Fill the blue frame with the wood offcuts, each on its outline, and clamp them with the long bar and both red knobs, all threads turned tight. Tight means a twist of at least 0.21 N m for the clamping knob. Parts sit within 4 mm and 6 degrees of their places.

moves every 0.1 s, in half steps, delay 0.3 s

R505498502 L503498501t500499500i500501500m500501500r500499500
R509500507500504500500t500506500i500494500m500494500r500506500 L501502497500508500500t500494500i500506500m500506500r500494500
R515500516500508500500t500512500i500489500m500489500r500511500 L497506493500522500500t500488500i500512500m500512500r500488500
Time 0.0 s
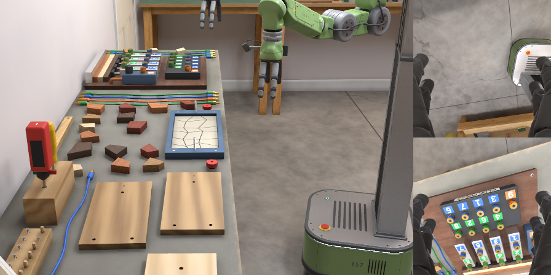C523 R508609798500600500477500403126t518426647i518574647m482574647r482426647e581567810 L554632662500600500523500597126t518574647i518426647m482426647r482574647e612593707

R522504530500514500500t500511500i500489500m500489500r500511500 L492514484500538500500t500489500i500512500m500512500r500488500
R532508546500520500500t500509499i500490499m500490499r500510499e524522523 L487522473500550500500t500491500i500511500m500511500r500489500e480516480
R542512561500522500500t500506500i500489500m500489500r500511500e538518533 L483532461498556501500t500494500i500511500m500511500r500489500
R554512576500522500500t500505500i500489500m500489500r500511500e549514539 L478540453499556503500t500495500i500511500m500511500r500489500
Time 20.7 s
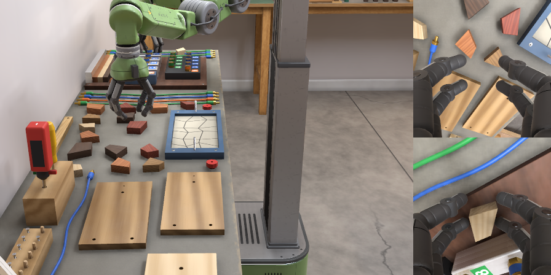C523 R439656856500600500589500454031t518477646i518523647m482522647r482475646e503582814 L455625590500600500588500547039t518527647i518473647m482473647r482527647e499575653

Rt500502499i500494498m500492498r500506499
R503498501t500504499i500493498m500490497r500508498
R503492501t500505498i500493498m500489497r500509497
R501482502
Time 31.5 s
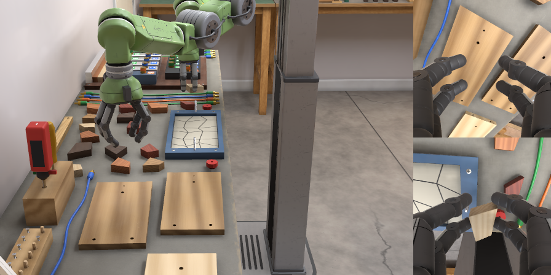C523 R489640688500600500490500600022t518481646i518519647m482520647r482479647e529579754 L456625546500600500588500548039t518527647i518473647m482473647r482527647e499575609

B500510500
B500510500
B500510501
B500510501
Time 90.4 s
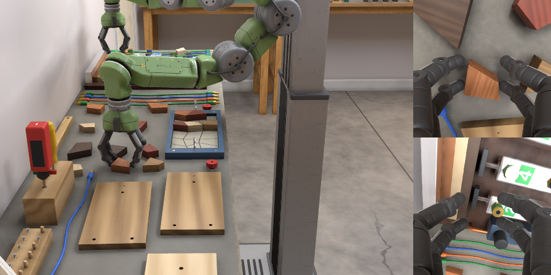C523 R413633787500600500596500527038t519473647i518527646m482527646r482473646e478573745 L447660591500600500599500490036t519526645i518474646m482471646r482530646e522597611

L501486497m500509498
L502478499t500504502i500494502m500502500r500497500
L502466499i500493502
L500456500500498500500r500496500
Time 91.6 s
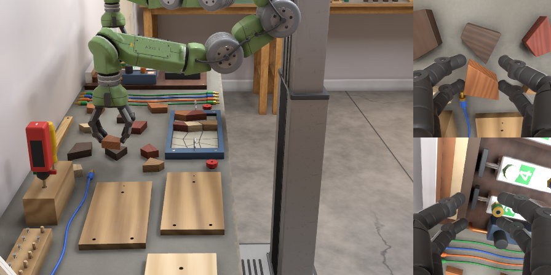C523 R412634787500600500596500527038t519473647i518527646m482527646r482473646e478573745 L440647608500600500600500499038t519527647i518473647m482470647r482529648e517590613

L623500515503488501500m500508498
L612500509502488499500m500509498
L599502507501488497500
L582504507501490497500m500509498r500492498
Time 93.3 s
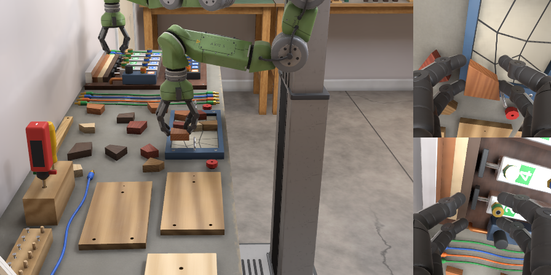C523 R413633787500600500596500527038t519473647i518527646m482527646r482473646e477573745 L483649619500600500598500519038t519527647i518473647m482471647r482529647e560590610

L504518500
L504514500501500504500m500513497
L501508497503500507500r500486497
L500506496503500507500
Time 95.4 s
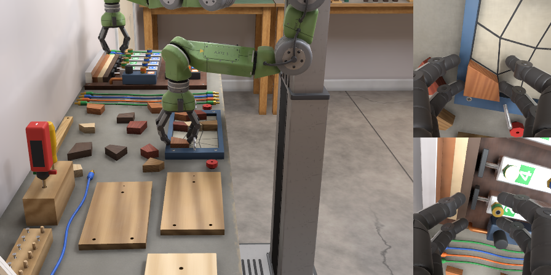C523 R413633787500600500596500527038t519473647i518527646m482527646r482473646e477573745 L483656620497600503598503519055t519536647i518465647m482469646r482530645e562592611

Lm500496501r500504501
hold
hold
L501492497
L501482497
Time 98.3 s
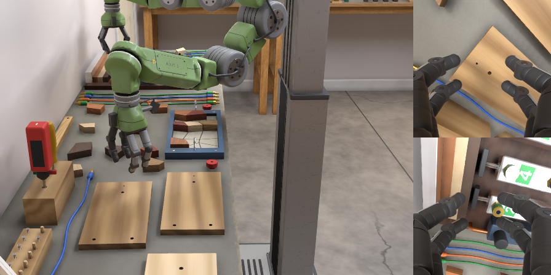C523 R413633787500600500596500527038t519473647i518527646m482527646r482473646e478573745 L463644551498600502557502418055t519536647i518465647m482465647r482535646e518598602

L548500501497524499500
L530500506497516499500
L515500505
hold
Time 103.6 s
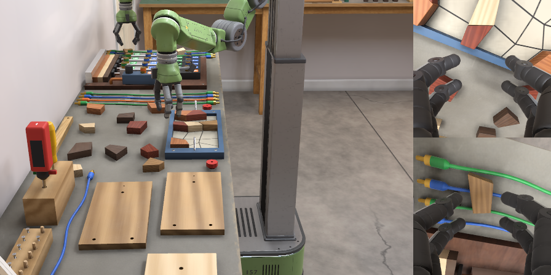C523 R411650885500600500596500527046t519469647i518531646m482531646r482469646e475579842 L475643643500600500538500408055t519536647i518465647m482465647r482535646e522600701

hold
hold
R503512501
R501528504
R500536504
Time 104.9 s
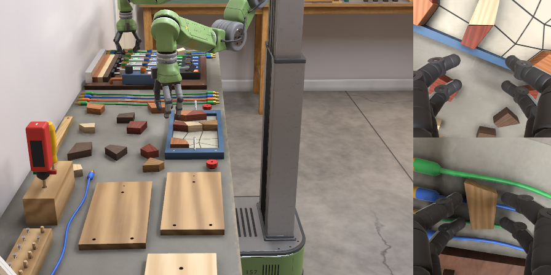C523 R411660885500600500596500527046t519469647i518531646m482531646r482469646e473581843 L475643643500600500538500408055t519536647i518465647m482465647r482535646e522600701

Rt500503499i500496499m500496499r500504499
Rt500506498i500490498m500491498r500509498
Rm500493498r500507498
Rt500507499m500493499
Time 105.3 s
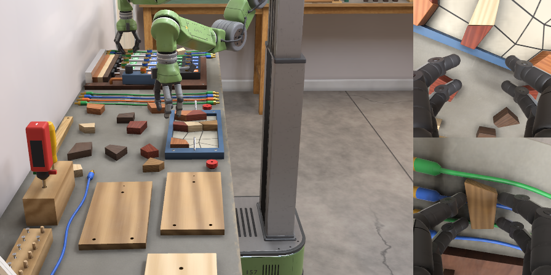C523 R411660885500600500596500527034t519476647i518526647m482524646r482476646e473581843 L475643643500600500538500408055t519536647i518465647m482465647r482535646e522600701

R502494499
R502488499
R502476499
R502464499i500492498
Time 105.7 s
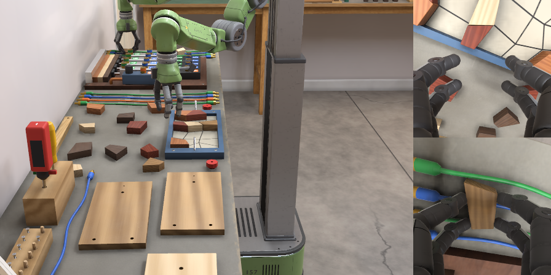C523 R411659886500600500596500527032t519476647i518525646m482522646r482478646e474581843 L475643643500600500538500408055t519536647i518465647m482465647r482535646e522600701

R503456497498502501500
R507452489
R511446468498502501500
R519440437501504502500
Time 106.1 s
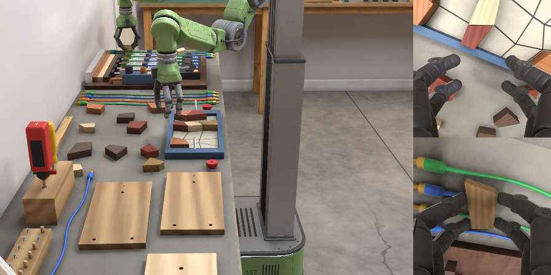C523 R411653885500600500596500526032t519476647i518525646m482522646r482478646e474580843 L475643643500600500538500408055t519536647i518465647m482465647r482535646e522600701

R529438412501506502500
R533442400498506501500
R530450394496504501500
R530462392496504501500
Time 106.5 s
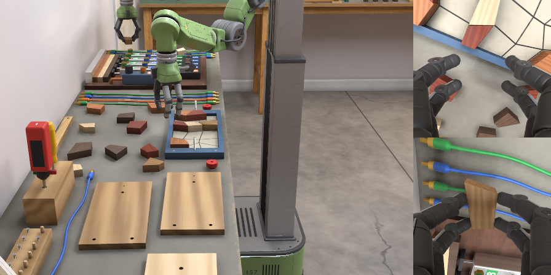C523 R414641874498600500597502524032t519476647i518525646m482522646r482478646e482582834 L475643643500600500538500408055t519536647i518465647m482465647r482535646e522600701

R533474391497506499500
R535488388497506499500
R534496387497506499500
R534500387496504501500
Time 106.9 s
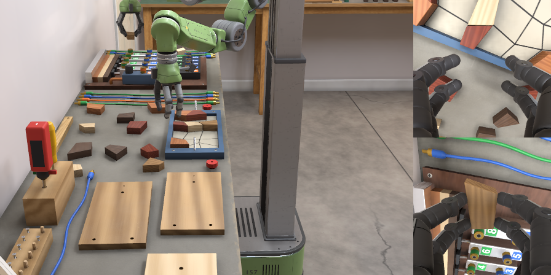C523 R422631848496600499598504519032t519476647i518525646m482522646r482478646e493585822 L475643643500600500538500408055t519536647i518465647m482465647r482535646e522600701

R534500387496504501500
R534502387496506500500
R536502388497506499500
R542502390498504501500
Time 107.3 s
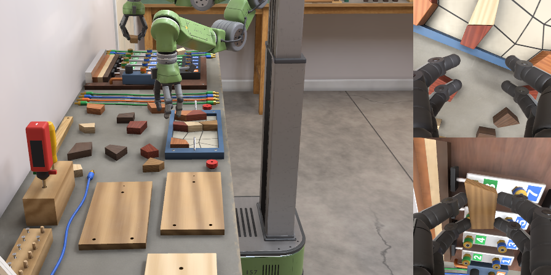C523 R428631823495600498599506516032t519476647i518525646m482522646r482478646e504589813 L475643643500600500538500408055t519536647i518465647m482465647r482535646e522600701

R546500390496504501500
R551500393496506501500
R555502396496506501500
R559502396496504501500e537506497
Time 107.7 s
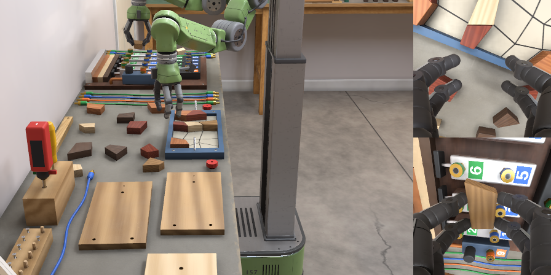C523 R436631802494600498599507512032t519476647i518525646m482522646r482478646e513591808 L475643643500600500538500408055t519536647i518465647m482465647r482535646e522600701

R560502398496504501500
R560500398496506501500
R560502398
R560502398497504499500
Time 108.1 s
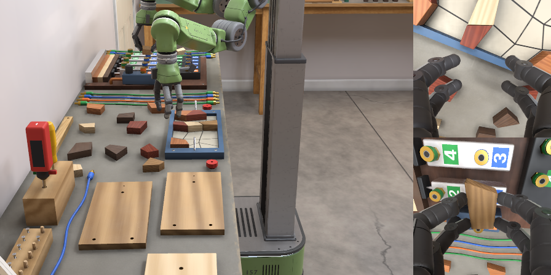C523 R447631780491600497599509508032t519476647i518525646m482522646r482478646e521593807 L475643643500600500538500408055t519536647i518465647m482465647r482535646e522600701

R559502396496506500500
R557500397496506501500
R560502398496504501500
R560504398496504501500
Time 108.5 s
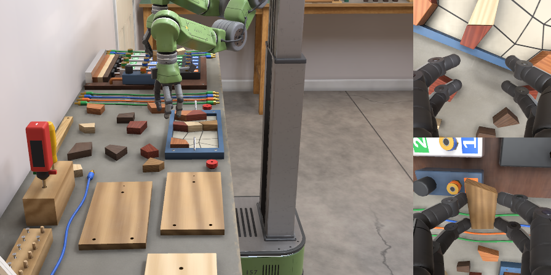C523 R461631755490599496599510503032t519476647i518525646m482522646r482478646e522596805 L475643643500600500538500408055t519536647i518465647m482465647r482535646e522600701

R557508401496506501500
R552510407m500493498
R547508420498504501500
R539506434496506501500
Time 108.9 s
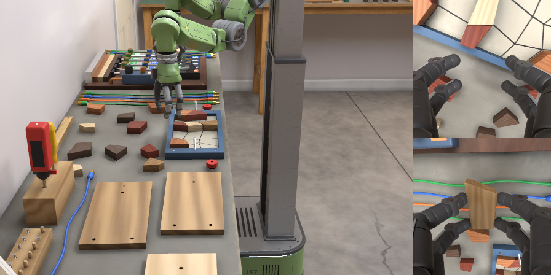C523 R472632736488599495599512500032t519476647i518525646m482522646r482478646e519597798 L475643643500600500538500408055t519536647i518465647m482465647r482535646e522600701

R529506453
R521504471
R511502485498502501500
hold
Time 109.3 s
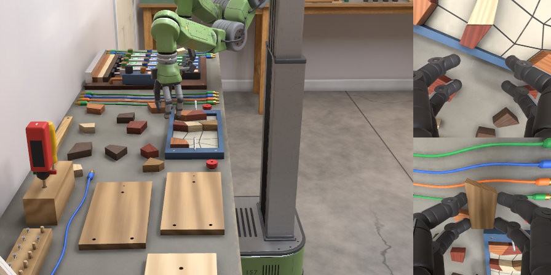C523 R480634721487599495599512496032t519476647i518525646m482522646r482478646e517598790 L475643643500600500538500408055t519536647i518465647m482465647r482535646e522600701

hold
hold
hold
hold
R501500504
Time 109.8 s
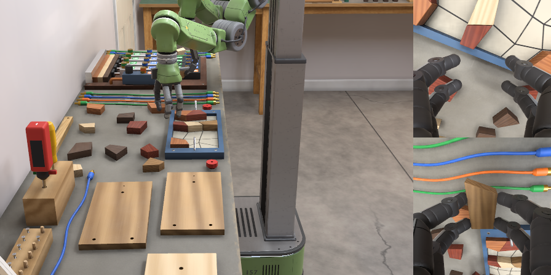C523 R481634719487599494599513495032t519476647i518525646m482522646r482478646e517599789 L475643643500600500538500408055t519536647i518465647m482465647r482535646e522600701

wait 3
B500502500
B500510499
B500520499
B500531498
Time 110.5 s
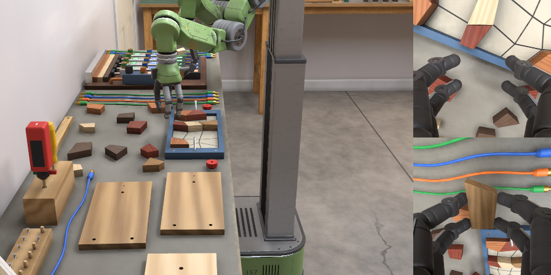C523 R481634719487599494599513495032t519476647i518525646m482522646r482478646e517599789 L475643643500600500538500408055t519536647i518465647m482465647r482535646e522600701

B501540498
B501547497
B500551497
B500554497
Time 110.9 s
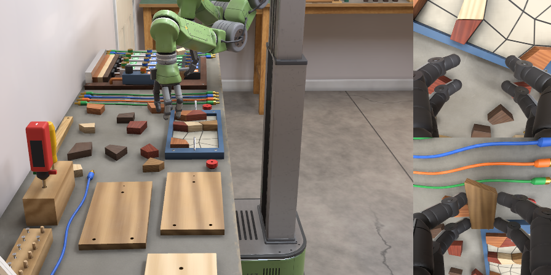C523 R481634711487599494599513495032t519476647i518525646m482522646r482478646e518599777 L475643635500600499538499407055t519536647i518465647m482465647r482535646e522600689

B501554497
B501552497
B500547497
B500542498
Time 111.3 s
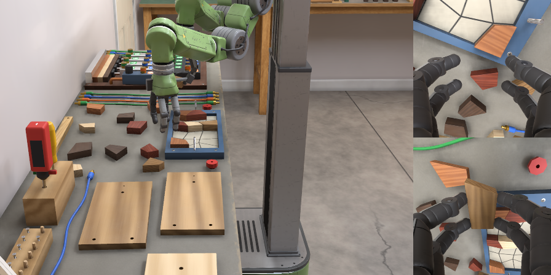C523 R481634687487599494599513494032t519476647i518525646m482522646r482478646e518599754 L474644611500600500537500407055t519536647i518465647m482465647r482535646e522600666

B500534498
R503498507 B500525499
B500514499
hold
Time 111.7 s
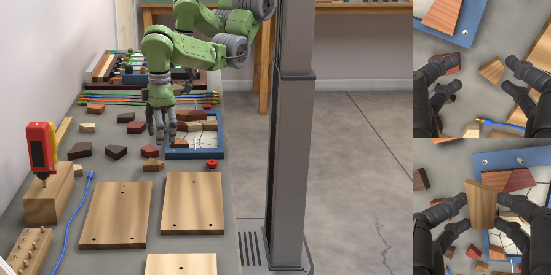C523 R481634667487599495599513493032t519476647i518525646m482522646r482478646e519599736 L473644592500600500536500407055t519536647i518465647m482465647r482535646e521600648

hold
hold
hold
hold
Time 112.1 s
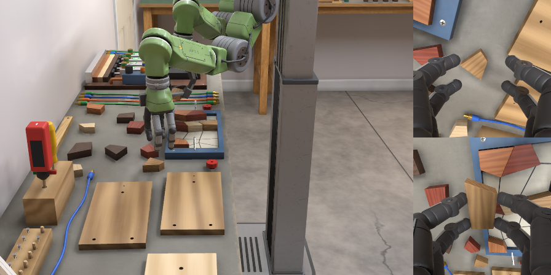C523 R481634663487599495599513493032t519476647i518525646m482522646r482478646e519599733 L473643587500600500536500407055t519536647i518465647m482465647r482535646e522600645

hold
hold
hold
hold
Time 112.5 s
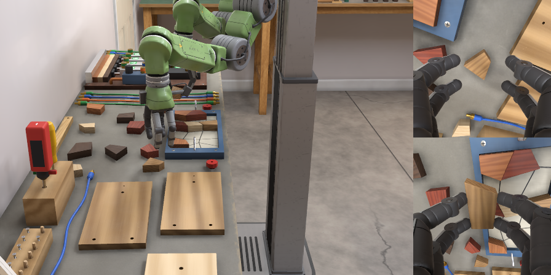C523 R481634663487599494599513493032t519476647i518525646m482522646r482478646e519599732 L473643587500600500536500407055t519536647i518465647m482465647r482535646e521600644

R503508503 L503496497500498500500t500498500i500502500m500502500r500499501
R506518498 L506498487500496500500t500495500i500505500m500505500r500495501
R507534495500498500500 L511498472500492500500t500495500i500505500r500495500
R508544493 L514498463500490500500t500495500i500506500m500505500r500494500
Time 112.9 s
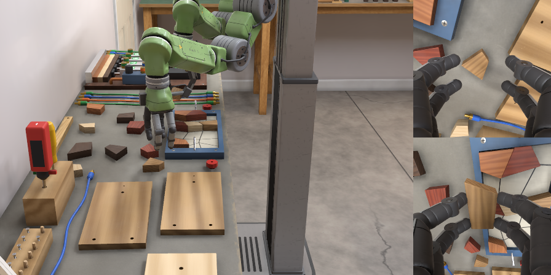C523 R481634663487599494599513493032t519476647i518525646m482522646r482478646e519599732 L473643587500600500536500407055t519536647i518465647m482465647r482535646e521600644

R509546495498498501500 L513498461498490501500t500495500i500505500m500505500r500495500
R507540497498496501500 L512496463498492501500t500496499i500506499m500505499r500494499
R506528500 L510496475498494501500t500498500i500502500m500502500r500498500
R504516500 L506496487500496500500t500499500m500501500
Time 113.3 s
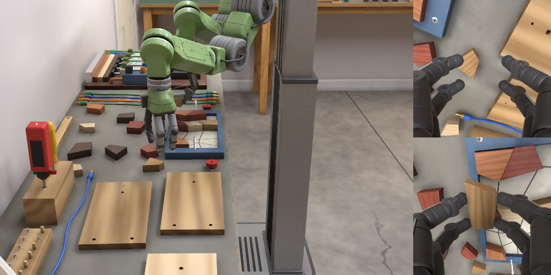C523 R482643662487599495599513494032t519476647i518525646m482522646r482478646e520603733 L475643580500600500542500409043t519530647i518471647m482470647r482530647e519599640

R503508503 L504498494i500499500
L502498499498498501500
R501498502
hold
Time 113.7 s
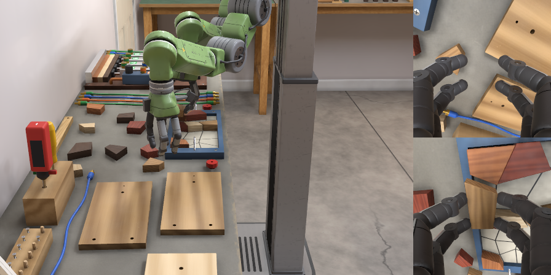C523 R483648661487599494599513496032t519476647i518525646m482522646r482478646e520604734 L477643575500600500545500411037t519527647i518474647m482473647r482527647e518599637

hold
hold
hold
L501496504
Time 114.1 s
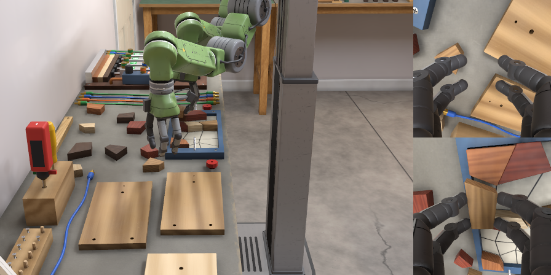C523 R482648661487599494599513496032t519476647i518525646m482522646r482478646e520604734 L477643575500600500546500411037t519527647i518473647m482473647r482527647e518599638

hold
L501498504
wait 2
R496502501503500492500
R490506502507498485500
R485506501508498482500
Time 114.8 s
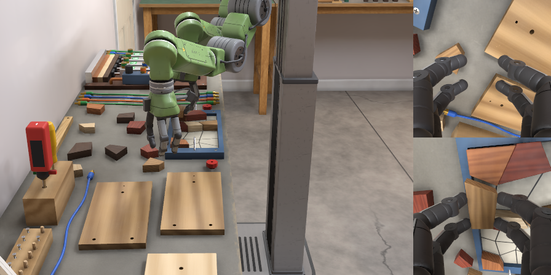C523 R482648661487599494599513496032t519476647i518525646m482522646r482478646e520604734 L477643575500600500546500411037t519527647i518473647m482473647r482527647e518599638

R487508501507500485500
R494512502
R501518504501500497500
R507514502
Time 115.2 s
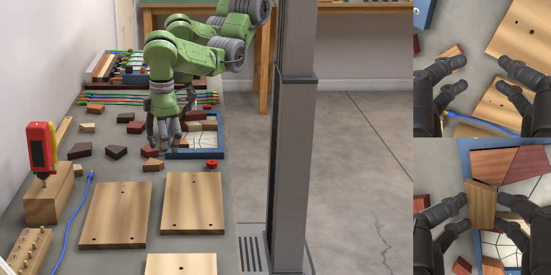C523 R480651661500600500600500497032t519476647i518525646m482522646r482478646e516602729 L476643575500600500546500411037t519527647i518473647m482473647r482527647e518599638

R510506498
R512500498
R510500498
R508500499
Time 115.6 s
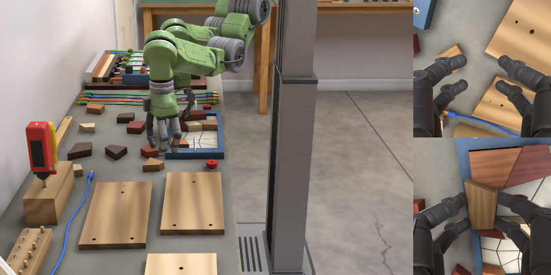C523 R481653661500600500600500497032t519476647i518525646m482522646r482478646e516603729 L477643575500600500546500411037t519527647i518473647m482473647r482527647e518599638

hold
R503500503
hold
R503504503
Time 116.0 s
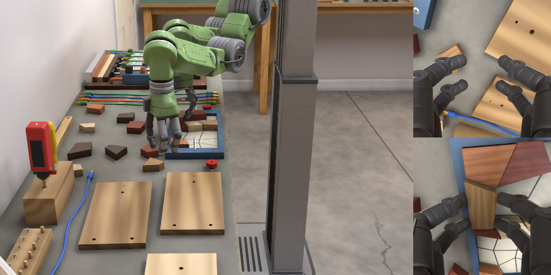C523 R482653660500600500600500497032t519476647i518525646m482522646r482478646e516603729 L477643575500600500546500411037t519527647i518473647m482473647r482527647e518599638

R503508503
R501510504500498504500
R501506502499498509500
R501508502
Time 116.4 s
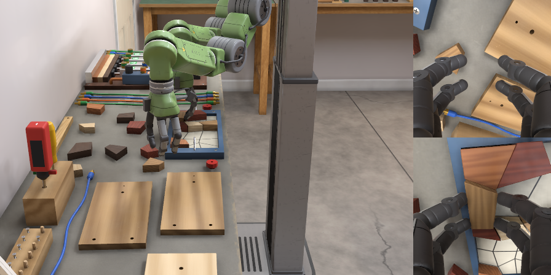C523 R482655661500600500600500497032t519476647i518525646m482522646r482478646e516603729 L477643575500600500546500411037t519527647i518473647m482473647r482527647e518599638

R501508502
R503506501
hold
Rt500505499i500493499r500506499
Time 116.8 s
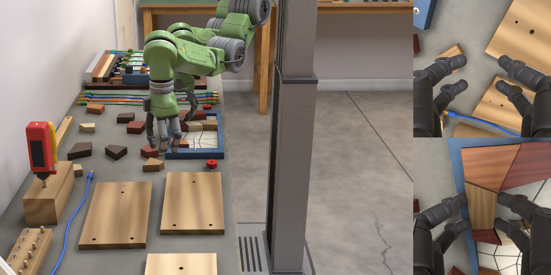C523 R482656661497600500600503497032t519476647i518525646m482522646r482478646e517604730 L477643575500600500546500411037t519527647i518473647m482473647r482527647e518599638

hold
Rt500504499i500495500m500495499r500505499
Rt500502500i500498500m500498500r500502500
R501500504t500500499i500501500m500501500r500499500
